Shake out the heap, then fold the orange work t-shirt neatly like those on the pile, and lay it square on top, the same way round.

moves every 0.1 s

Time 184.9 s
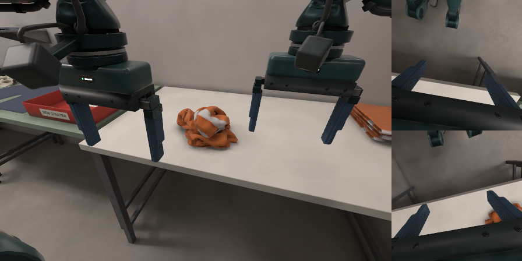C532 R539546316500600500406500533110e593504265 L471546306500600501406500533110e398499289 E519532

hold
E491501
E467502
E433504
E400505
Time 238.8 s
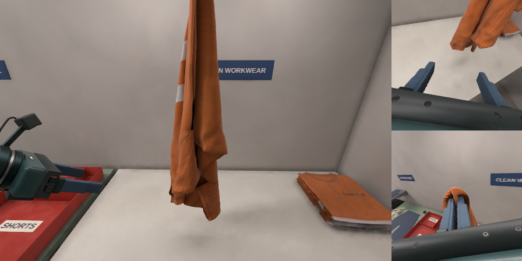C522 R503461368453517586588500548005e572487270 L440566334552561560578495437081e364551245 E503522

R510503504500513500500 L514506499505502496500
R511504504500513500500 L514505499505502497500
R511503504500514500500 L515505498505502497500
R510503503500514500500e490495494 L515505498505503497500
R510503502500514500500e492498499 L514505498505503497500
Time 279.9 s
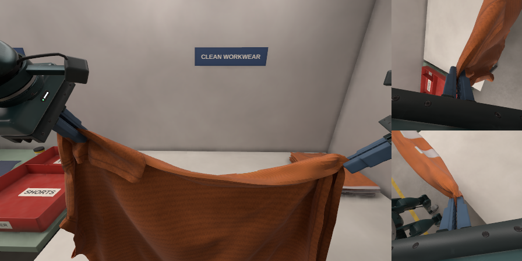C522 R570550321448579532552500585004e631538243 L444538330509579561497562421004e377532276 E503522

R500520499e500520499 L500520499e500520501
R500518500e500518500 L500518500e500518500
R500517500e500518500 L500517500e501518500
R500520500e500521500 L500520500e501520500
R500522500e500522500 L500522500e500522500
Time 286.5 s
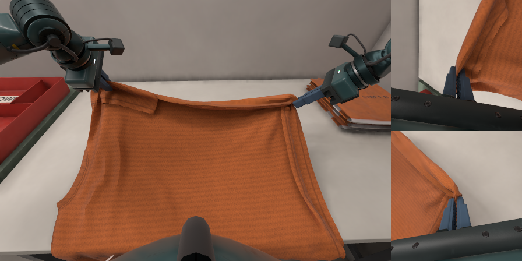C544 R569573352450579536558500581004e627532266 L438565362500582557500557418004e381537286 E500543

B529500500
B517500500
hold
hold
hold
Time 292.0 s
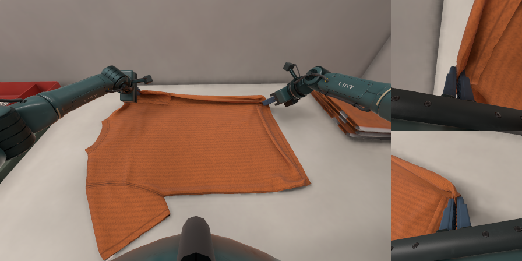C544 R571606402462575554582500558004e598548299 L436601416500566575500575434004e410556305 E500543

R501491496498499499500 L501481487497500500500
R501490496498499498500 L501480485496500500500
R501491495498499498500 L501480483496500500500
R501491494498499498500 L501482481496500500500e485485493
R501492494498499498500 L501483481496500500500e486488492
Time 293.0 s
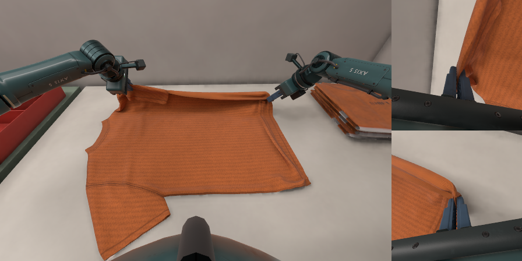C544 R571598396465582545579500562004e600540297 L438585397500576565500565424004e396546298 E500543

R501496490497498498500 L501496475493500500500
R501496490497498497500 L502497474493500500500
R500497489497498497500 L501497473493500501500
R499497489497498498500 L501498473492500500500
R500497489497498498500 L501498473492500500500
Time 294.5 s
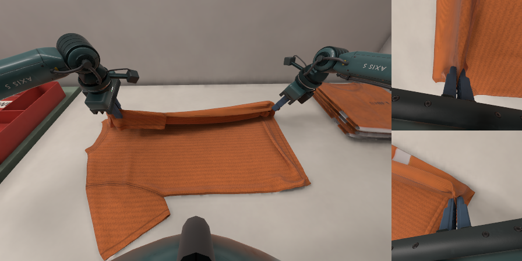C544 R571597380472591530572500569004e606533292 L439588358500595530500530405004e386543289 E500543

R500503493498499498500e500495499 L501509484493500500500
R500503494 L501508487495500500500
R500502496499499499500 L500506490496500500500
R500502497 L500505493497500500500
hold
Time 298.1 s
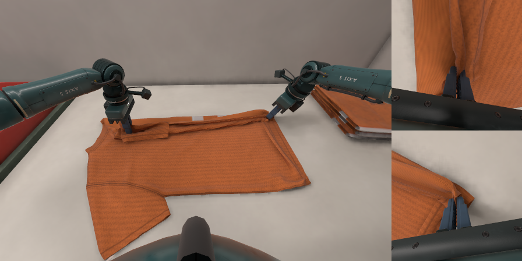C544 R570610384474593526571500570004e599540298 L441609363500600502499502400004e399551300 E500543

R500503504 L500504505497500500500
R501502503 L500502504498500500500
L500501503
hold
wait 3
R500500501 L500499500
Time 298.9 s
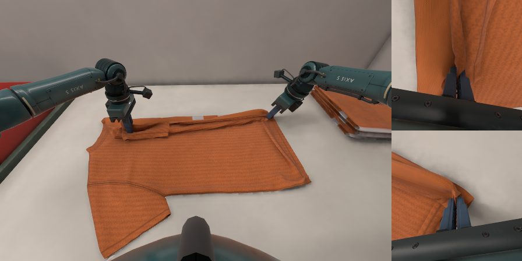C544 R571610385474593526571500570004e598541299 L441610365500600500499500400004e401551301 E500543

R500499501500501500500 L500497501
R500498502500502500500 L499494502
R500497502501503500500 L499491502501500500500
R500495502501503501500 L500489503
R500494502501504501500 L500487504501500500500
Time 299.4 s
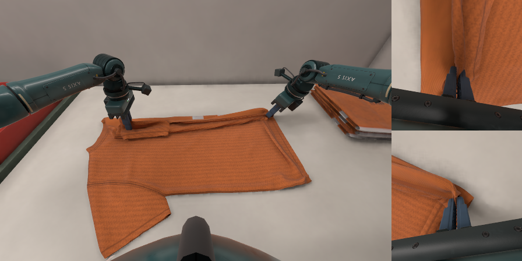C544 R571609386475593528573500568004e599540299 L440607366500600501499501400004e401550301 E500543

R500494503501505501500 L500485505502500500500
R500493504501506501500 L499483506502500500500
R501492505501506501500 L499482508502500500500
R501492506501507501500 L500481509502500500500
R500492506502507501500 L500480510503500500500
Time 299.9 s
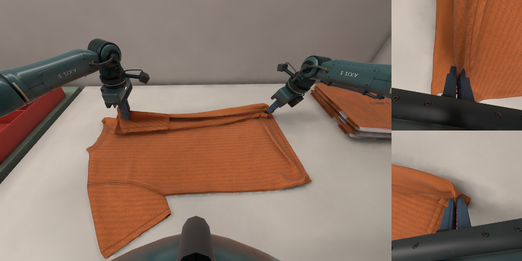C544 R571605388476592532580500560004e599538298 L440597369500600505499505400004e402546302 E500543

R500491506502507501500 L499481511503500500500
R501491506502506501500 L499480513504500500500
R500491507502504501500 L499481514506500500500
R500491508503502502500 L499480515508499500500
R500490508503501502500 L499480516508500500500
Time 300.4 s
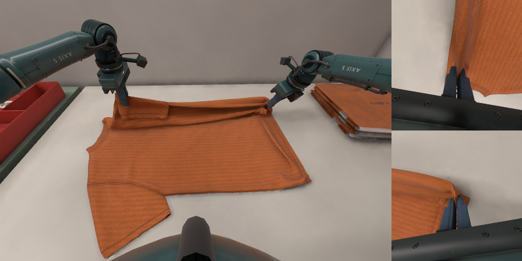C544 R571600392476589538585500553004e598536298 L440587376500599514500514401004e404541303 E500543

R500491508503500502500 L499480518509500500500
R500491509504500502500 L499481520509500500500
R500492509504500502500 L499483521509500500500
R501493510504500502500 L499484521509500500500
R500495510503501502500 L498488520509500500500
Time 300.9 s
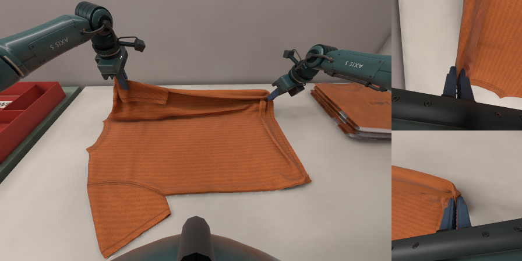C544 R571596396473586543585500553004e598537299 L439577387500596530500530404004e406538304 E500543

R500496510503501502500 L499492520509500500500
R500498511504500503500 L499496521509500500500
R501499512505500503500 L498498523510500501500
R500500513506500503500 L498501524510500500500
R500501513506500503500 L498501524510500500500
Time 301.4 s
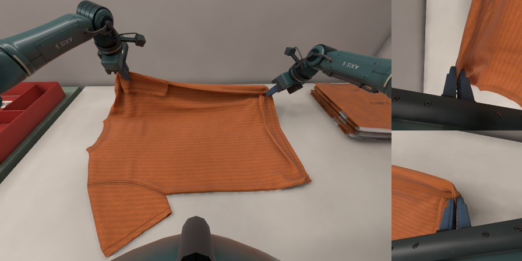C544 R571595402469581550585500553004e596540301 L438575398500589545500545411004e409538306 E500543

R500502513506501503500 L498501522510500500500
R501503511505501503500 L498502520510500500500
R501503509504501503500 L498504516509500500500
R501505506504500502500 L499507513507500500500
R500509505503500501500 L499515510505500500500
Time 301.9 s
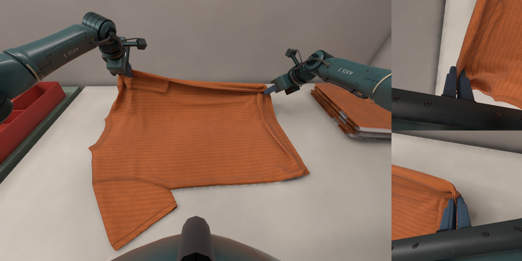C544 R571596407465575556585500553004e594545302 L438577407500582558500558418004e410541306 E500543

R500513503502500501500 L499523508504500500500
R500514503 L499528506504500500500
R501514502501501501500 L499527505503500500500
R500509501 L499520503502500500500
R500506500 L500513500
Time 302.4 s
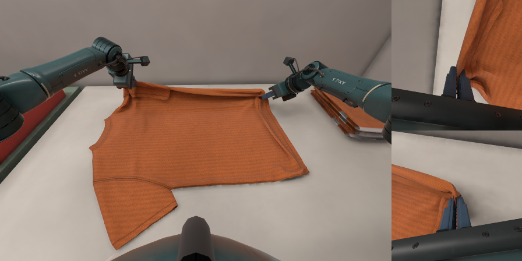C544 R571603409464573558585500553004e592550302 L437589411500578563500563422004e411548306 E500543

R501501498499500499500 L500506494498500500500
R501499495497500498500 L500503487494500500500
R500497492496500498500 L501501481493500500500
R500497491496500498500 L501501477493500500500e487494494
R500498490497501498500 L501501476493500500500e487493494
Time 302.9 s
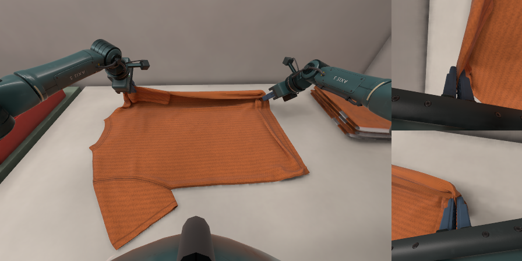C544 R571603406465576555585500553004e594547302 L438592405500582557500557418004e407547305 E500543

R500498490497501498500 L502502476492500500500
R500500490495500497500 L502502477491500500500
R500500490494500496500 L502502478491500500500
R500500490494500496500e499489500 L501502479490500500500e497499498
R501500490495500497500e500490501 L501503479489500500500e499496500
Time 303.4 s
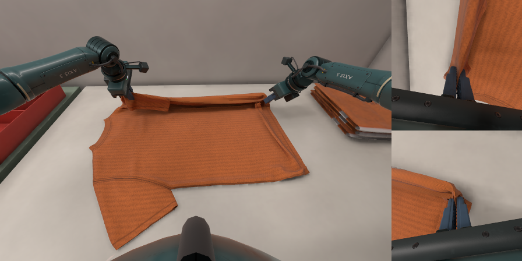C544 R571602401470582549585500553004e596542300 L439593393500590544500544410004e403545302 E500543

R500501490494500497500 L502503480489500500500e500496500
R500502489494500496500 L502502480490500501500
R499500490495500496500 L501502481490500500500
R500500491495501497500 L501503482490500500500
R500502492495501497500 L501505484490500500500
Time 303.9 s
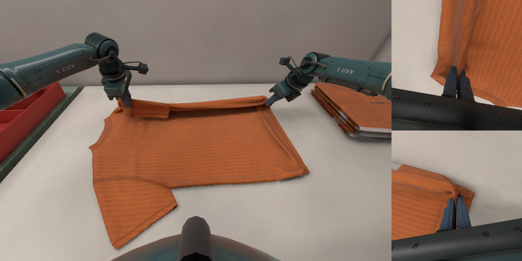C544 R571602395475588540585500553004e596538300 L439594381500597525500525403004e402544302 E500543

R500503493496500498500 L502506486491500500500
R500502494497500498500 L501506488493500500500
R501502495497500498500 L501505490494500500500
R500502496 L501505492494500500500
R500503496498500499500 L500505494495500500500
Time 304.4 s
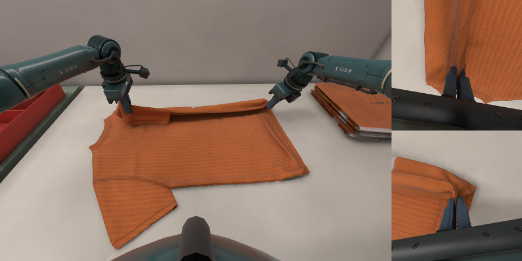C544 R571603392478591535585500553004e595537301 L440596376500599513499513401004e404544303 E500543

R500502497 L500503495496500500500
R500501498 L500502496
R500501499
hold
hold
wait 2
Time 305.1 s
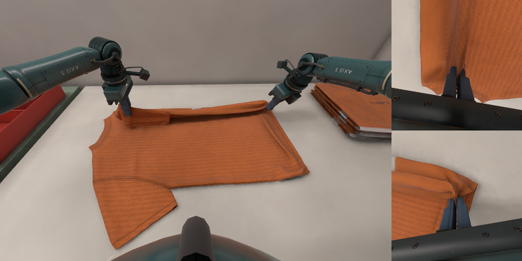C544 R571604391479592534585500553004e596537300 L440598374500600509499509400004e404545303 E500543

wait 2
R500501500 L501502501499500500500
R500501499499501499500 L501503502
R500502499 L501505502498500501500
R501502500 L500506503
R501503499 L501508503498500500500
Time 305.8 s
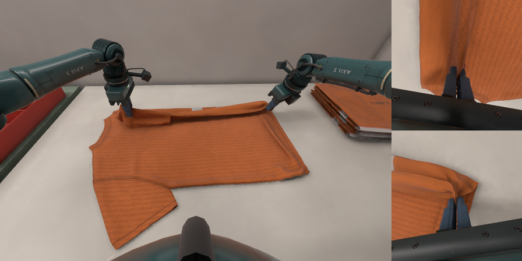C544 R571605391480592533585500552004e595537301 L440600375500600507499507400004e406546304 E500543

R501503499 L501509503498500500500
R501503499 L502510502498500500500
R501504498 L501510501497500500500
R501504498499500499500 L501511501497500500500
R501504498 L501511500497500500500
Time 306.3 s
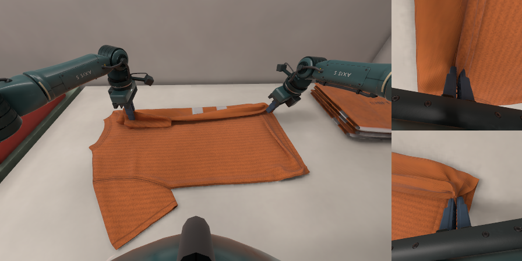C544 R571607390480593532585500552004e596538300 L441605376500600502500502400004e410548306 E500543

R500504498 L501509499498500500500
R500504497 L501507497498500500500
R500504497 L500506494
R501503497 L500505490
R500502496 L500503487
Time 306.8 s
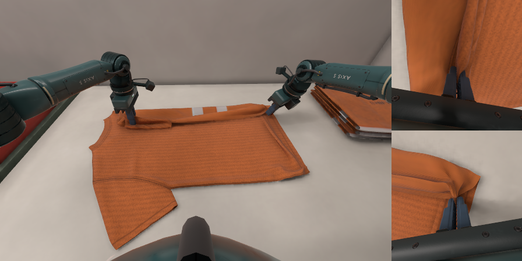C544 R571609389481593532585500553004e597538300 L441609374500600500500500400004e410550306 E500543

R500502497 L501502487
R500502497 L501502488
R500502497499500500500 L500501488
L500500489
R500500499 L500500490
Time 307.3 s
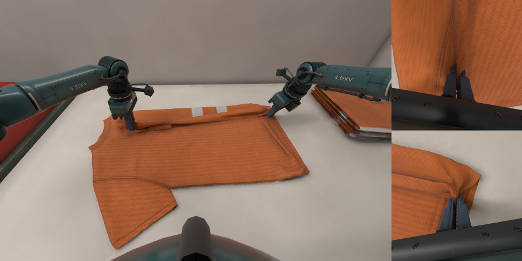C544 R571610387481593531585500553004e598538299 L442609367500600500499500400004e403550303 E500543

R500501499 L501501493499500500500
L500500495
L500500497
hold
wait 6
L500500501
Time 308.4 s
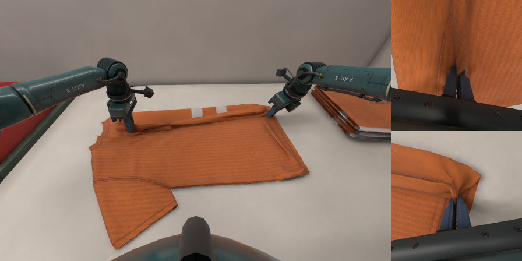C544 R571610387481593531585500553004e598538299 L442610365500600499500499400004e402550302 E500543

L500501503
L500501505
L500501506
L499500506
L499500507
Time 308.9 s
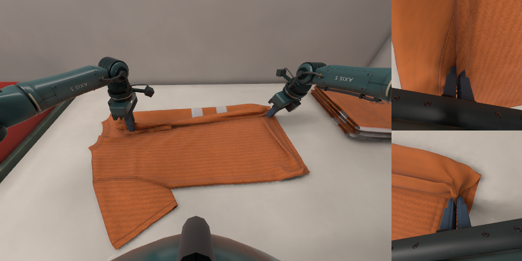C544 R571610387481593531585500553004e598538299 L442610367500600499500499400004e404550303 E500543

L499500506
R500500500501501500500 L500500505502500500500
L499500503507500500500
R501500499502500501500 L499500501513500500500
R500501499 L500500499515500500500
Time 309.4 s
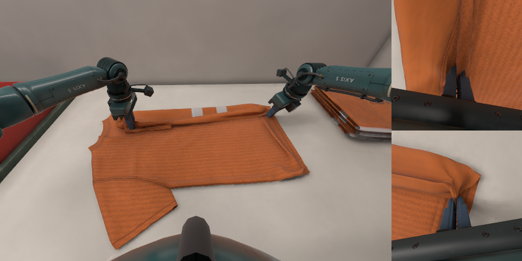C544 R571610387480592533585500552004e599538298 L441610370500600509499509400004e401550301 E500543

R500501499501500501500 L500499498516500500500
R500501500501501501500 L500499499516500500500
R501501500502501501500 L500499499517500499500
R500501499502500501500 L500499498517500500500
L500499498516500500500
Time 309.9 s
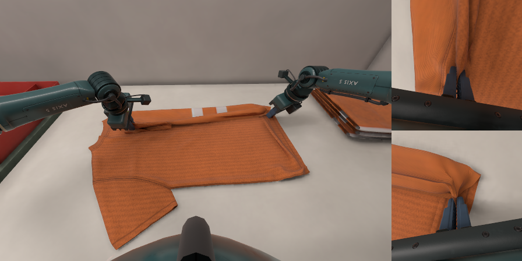C544 R571610386479591535585500552004e601538297 L441609369500593536500536407004e390551293 E500543

R500500500501500501500 L500498498516500500500
L500498498517500500500
R500500499501500501500 L500498499517500500500
R500501500501500501510 L501498500516500500510
R500501500501501500506 L501498500510500500504
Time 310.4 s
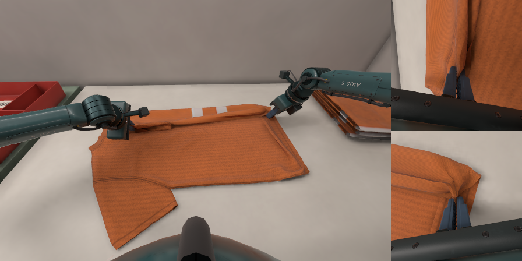C544 R571611386477590537585500553008e602538296 L441608368499576565500565424008e384554286 E500543

R500500500500501500511 L500499500505500500503
R500499500500500500500
R500500500500500500516 L500500500501501500510
R500501500 L500500500501500500500
R500500500500500500505 L500499499502500500503
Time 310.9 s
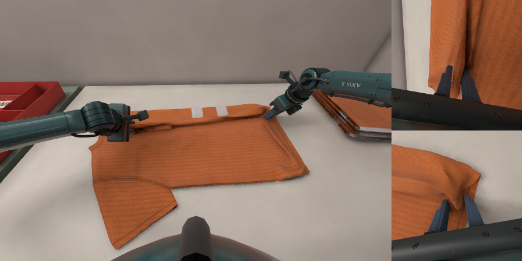C544 R571611386477590537585500552030e602538296 L441607368500573568499568427018e383555285 E500543

R501497499 L500497496
R502493497500500500504 L500495493500500500504
R504488494 L500491488
R505485492 L500487485500500500505
R506482491 L501485484498500500500
